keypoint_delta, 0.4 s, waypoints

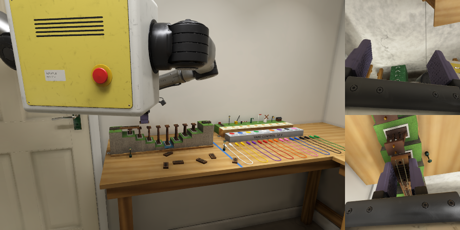R -148 278 1029, -1 100 -1, 20 -1 -98, 23. L -555 -158 906, 0 100 0, 99 0 -16, 94. Base. Camera 444, 0 24 97, 100 0 0

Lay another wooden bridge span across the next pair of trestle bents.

R499510507503500478496500523 L500500500 B500500500
